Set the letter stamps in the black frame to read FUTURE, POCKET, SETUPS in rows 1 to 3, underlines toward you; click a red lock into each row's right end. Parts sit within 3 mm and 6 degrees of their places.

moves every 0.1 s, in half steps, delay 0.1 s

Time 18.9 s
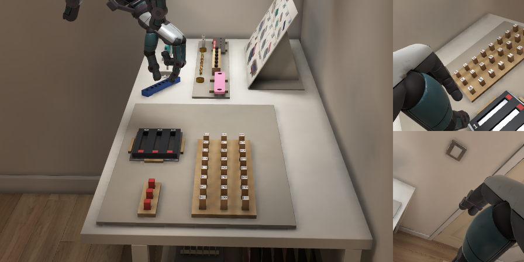C527 R466563477500600500598500480119t521486652i530630654m506630655e369550401 L478641615496599487405500531009t521463653i524421655m509446593e380562713

L506494492e513484494
L504496493503502499500e513486494
L503498495503502499500e513486494
L505494496504502498500e509486497
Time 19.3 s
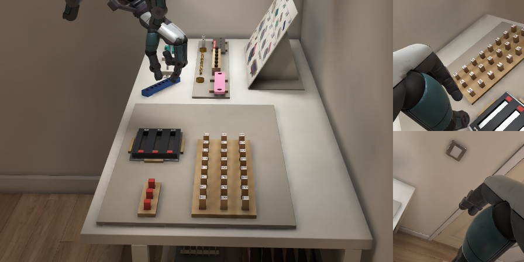C527 R466563477499600500598501480119t521486652i530630654m506630655e369551401 L478641614496599489406500533009t521463653i524421655m509446593e383559712

L506494499e512484493
L504496498503500499500e511486495
L506494499503500499500e507488497
L503496499504502501500e507490497
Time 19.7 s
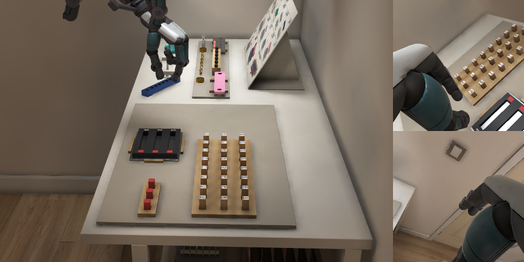C527 R466563477500600500598500480119t521486652i530630654m506630655e369551401 L479640613497600491406500533009t521463653i524421655m509446593e385556711

L504494501504502498500e508484496
L506494502e508482496
L503496502503500499500e508486496
L505494503503500499500e504486498
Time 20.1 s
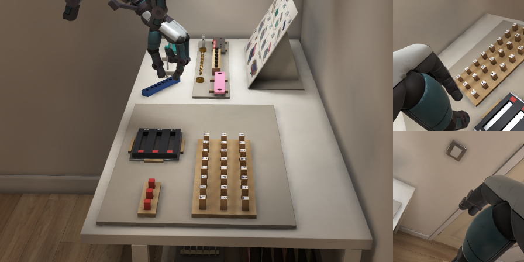C527 R466563477499600500598501480119t521486652i530630654m506630655e369551401 L480639613498600493406501534009t521463653i524421655m509446593e386553711

L505494503504500498500e504486498
L504496505504500498500e504488498
L502496504504500501500e507486497
L504496505e504488498
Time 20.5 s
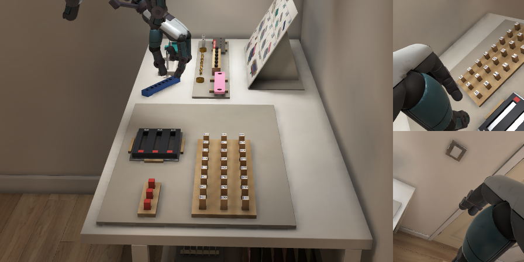C527 R466563477499600500598501480119t521486652i530630654m506630655e369551401 L481638614499600496406501534009t521463653i524421655m509446593e387550710

L505492503503500499500e504486498
L504494505e501488498
L502498504503500499500e504490498
L504494505e501490498
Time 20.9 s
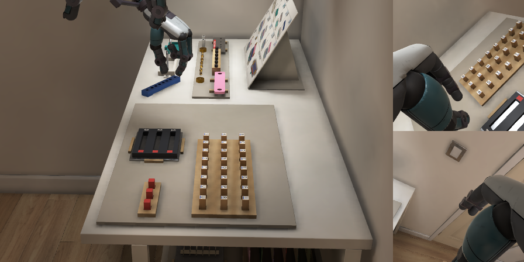C527 R466563477499600500598501480119t521486652i530630654m506630655e369550401 L482638615499600497406500534009t521463653i524421655m509446593e388548710

L502496504503500499500e505490496
L502498504e500492500
L502498504503500499500e500492500
L504496505e500492500
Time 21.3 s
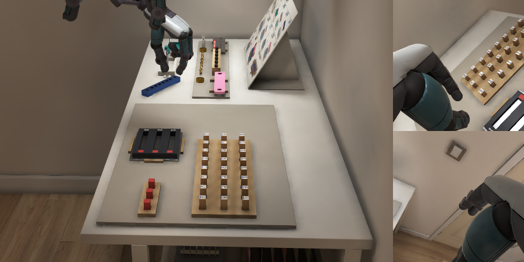C527 R466563477499600500598501480119t521486652i530630654m506630655e369550401 L482637616499600498406500534009t521463653i524421655m509446593e388546709

L502498504e504492498
L501500503e499496502
L502494501501500498500e501496498
L501496503
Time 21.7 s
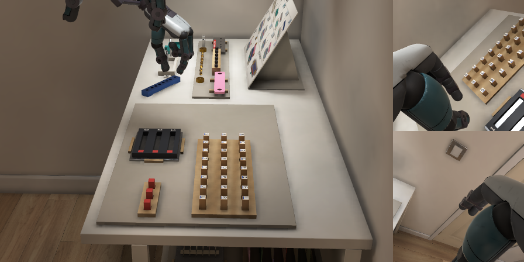C527 R466563477500600500598500480119t521486652i530630654m506630655e369550401 L483636617500600499406500534009t521463653i524421655m509446593e388545709

hold
hold
hold
hold
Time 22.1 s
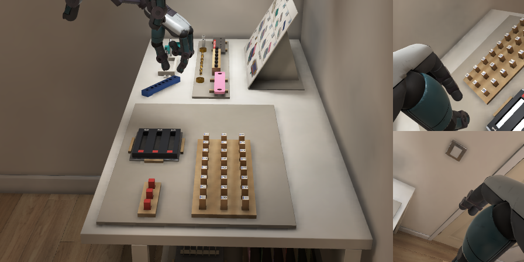C527 R466563477500600500598500480119t521486652i530630654m506630655e369551401 L483636617500600500406500534009t521463653i524421655m509446593e388545709

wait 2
L510514492
L523530484e532512480
L536550471500496500500e554516466
L545560465500492500500
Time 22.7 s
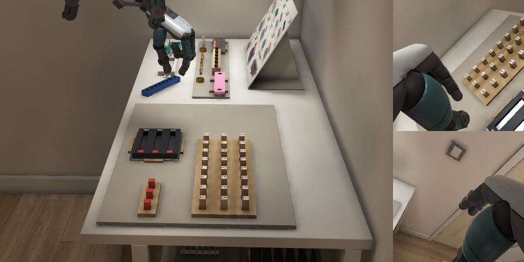C527 R466563477500600500598500480119t521486652i530630654m506630655e369551401 L486640615500600500406500534009t521463653i524421655m509446593e394546706

L551566459501484498500
L551566459501476498500
L549566458501470498500
L547566462499468497500
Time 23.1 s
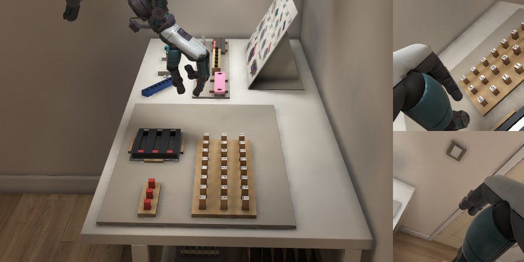C527 R466563477500600500598500480119t521486652i530630654m506630655e369551401 L496653607499600500402499522009t521463653i524421655m509446593e409550694

L542566465499470497500e561532437
L534566474501476498500e550532442
L524556482501484498500e535528458
L510546492e520526477
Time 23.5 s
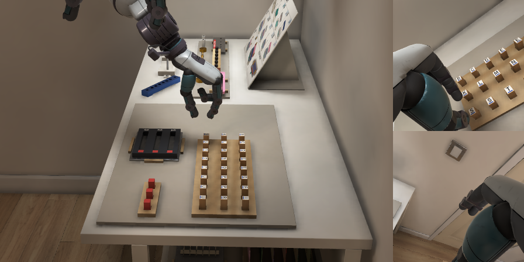C527 R466563477500600500598500480119t521486652i530630654m506630655e369550401 L504666601499600500400499503009t521463653i524421655m509446593e419557683

L502528497e508516491
Le501506498
L502496501499500497500
hold
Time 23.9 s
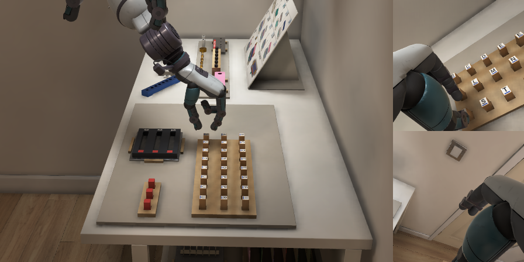C527 R466563477500600500598500480119t521486652i530630654m506630655e369550401 L505671600500600500400500502009t521463653i524421655m509446593e420559682

hold
L499512504500498500500
L499524509
L498536511500498500500
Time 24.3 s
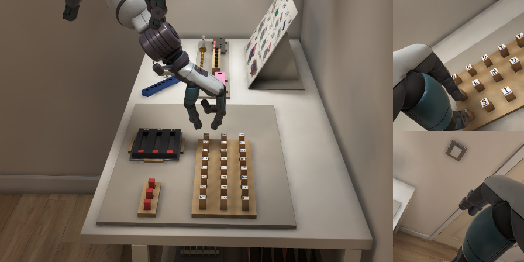C527 R466563477500600500598500480119t521486652i530630654m506630655e369550401 L504671600500600500400500501009t521463653i524421655m509446593e420559682

L499534509501498498500
L498530503e504512493
L499522502e504506493
hold
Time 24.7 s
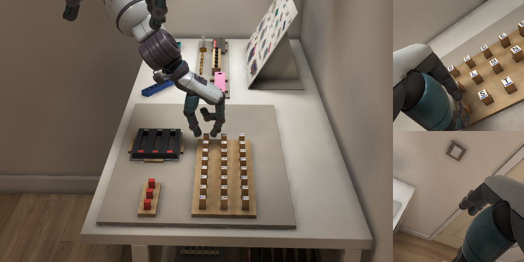C527 R466563477500600500598500480119t521486652i530630654m506630655e369550401 L504678602500600501400500500009t521463653i524421655m509446593e420563681

L500504500
hold
Lt500496500i500502500
Lt500495500i500504500
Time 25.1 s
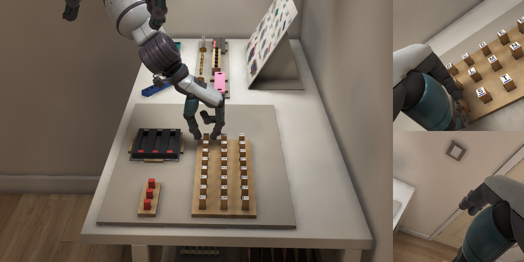C527 R466563477500600500598500480119t521486652i530630654m506630655e369550401 L504680602500600501400500500008t521462653i524421655m509446593e421563681

Lt500495500
Lt500496500i500504500
Lt500496500i501504500
Lt500499500i500501500
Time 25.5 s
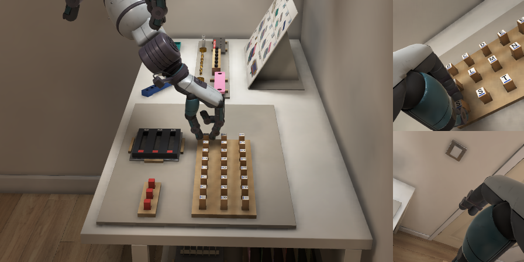C527 R466563477500600500598500480119t521486652i530630654m506630655e369550401 L504680602501600501400501500002t521458653i524425655m509446593e421563681

Lt501496498i501504498m500500498
Lt501492497i501508497m500501496
L500492500
L500478500m500500496
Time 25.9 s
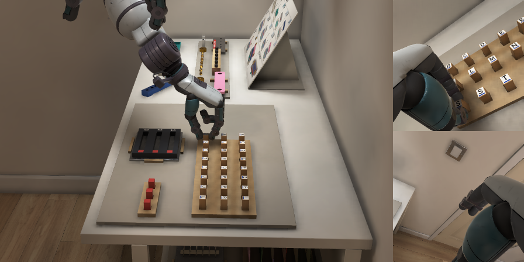C527 R466563477500600500598500480119t521486652i530630654m506630655e369550401 L504679602500600501400500500000t522457653i524426654m509446590e421563681

L498458499m500500496
L492438502m500500496
L473436508500498500500m500500496e477466531
L444454516499496502500e466474540
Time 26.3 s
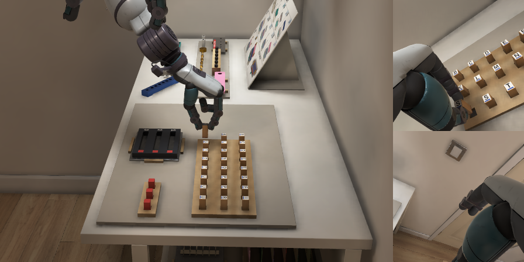C527 R466563477500600500598500480119t521486652i530630654m506630655e369550401 L502668603501600501400501499000t522457653i524426654m509446585e418558685

L414480522499496502500m500500496e454490548
L397494525499496502500e445500555
L389500527500494500500m500500497e443504554
L386504528m500499498e440510551
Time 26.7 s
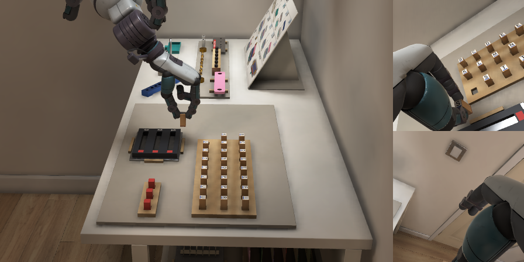C527 R466563477500600500598501480119t521486652i530630654m506630655e369550401 L483666607501600500400501496000t522457653i524426654m509446581e407557696

L394508523501496503500e444508545
L409518522501496503500e455506535
L433532518
L462542511
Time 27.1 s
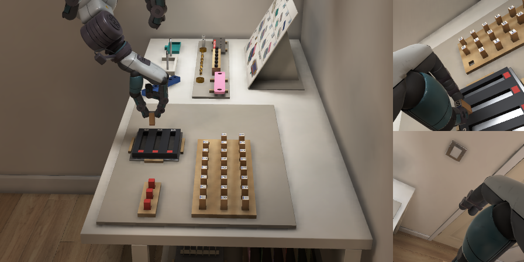C527 R466563477499600500598501480119t521486652i530630654m506630655e369551401 L464669612500600500400500493001t522457653i524426654m509445579e398559703

L488532504
L499518502
hold
L500500500
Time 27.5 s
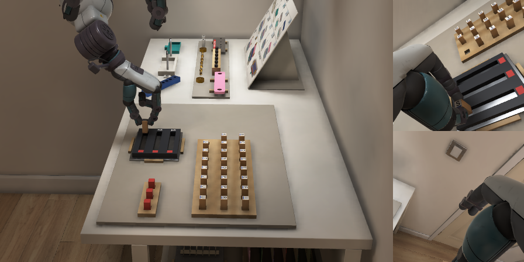C527 R466563477500600500598500480119t521486652i530630654m506630655e369550401 L462673612500600501400500493001t522457653i524426654m509445579e398561703

hold
hold
L500500500500502500500
L499502502500504500500
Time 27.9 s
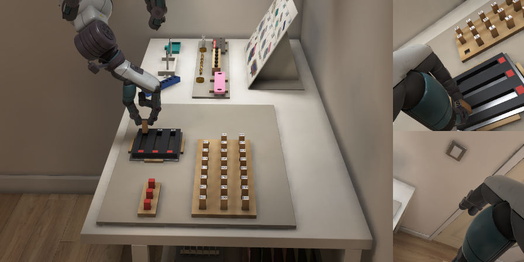C527 R466563477500600500598500480119t521486652i530630654m506630655e369550401 L462673612500600501400500494001t522457653i524426654m509445579e398561703

L499504502500504500500
L499506502
L500510500
L500512500
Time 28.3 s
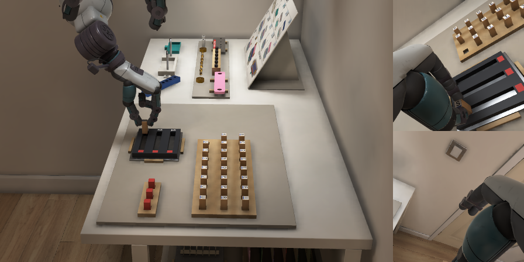C527 R466563477500600500598500480119t521486652i530630654m506630655e369550401 L462675613500600501400500496001t522457653i524426654m509445579e397562703

L499514502
L499514504
L498512506
L498510506
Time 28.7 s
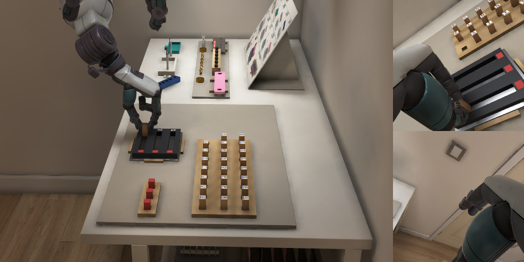C527 R466563477500600500598500480119t521486652i530630654m506630655e369550401 L462677613500600501400500496001t521457653i524426654m509445579e398563703

L499506504
L501504503
hold
hold
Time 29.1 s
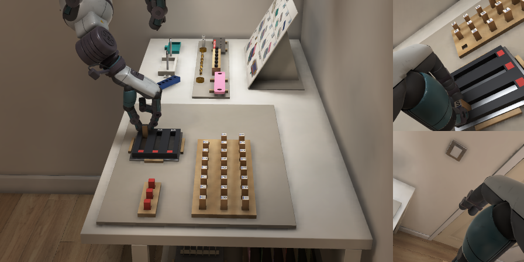C527 R466563477500600500598500480119t521486652i530630654m506630655e369550401 L462678614500600501400500495001t521457653i524426654m509445579e397563703

hold
Lt501496499i501504499
Lt500499500i500501500
Lt500501500i500499500
Lt500501500
Lt500501500i500499500
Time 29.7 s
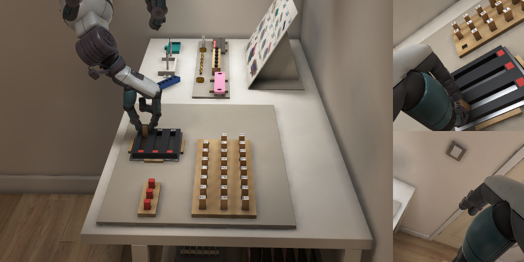C527 R466563477500600500598500480119t521486652i530630654m506630655e369550401 L462678614500600501400500495003t521458653i524424655m509445579e397563703

Lt500501500i500499500
Lt500502500i499498500
hold
Lt500503500m500500502
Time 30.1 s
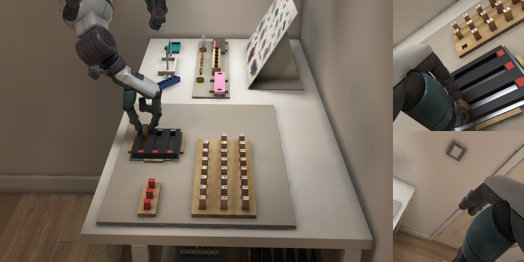C527 R466563477500600500598500480119t521486652i530630654m506630655e369550401 L462678614500600501400500495005t521459653i523423655m509445579e397563703

Li500499500m500501506
Lt500502500m500501505
Lt500502500m500500508
L502500501m500500506
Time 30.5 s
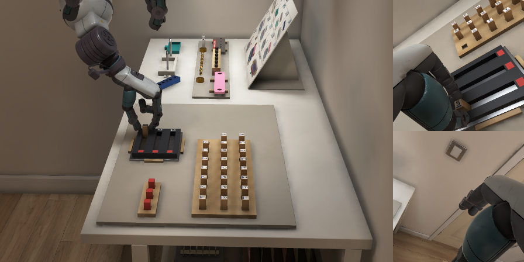C527 R466563477500600500598500480119t521486652i530630654m506630655e369550401 L462678614500600501400500495008t521462653i523421655m509446585e397563703

Lm500500506
L502488501
L500472500m500500503
L508454496i500499500e493478507
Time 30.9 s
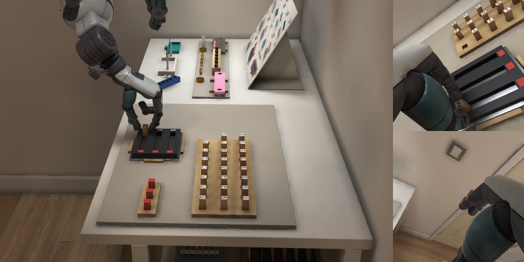C527 R466563477500600500598500480119t521486652i530630654m506630655e369550401 L462678614500600501400500495009t521463653i523421655m509446591e397563703

L519446486e504474501
L539454470e525482483
L559478455e551492462
L578494444500502500500e570496445
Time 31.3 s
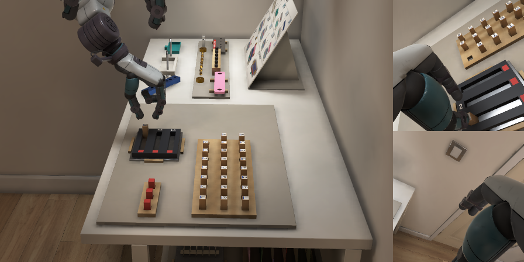C527 R466563477500600500598500480119t521486652i530630654m506630655e369550401 L467668610500600500400500495009t521463653i523420655m509446593e401559701

L588504439e577498434
L590506437e575502430
L593498435e569502428
L589500434500502500500e566502426
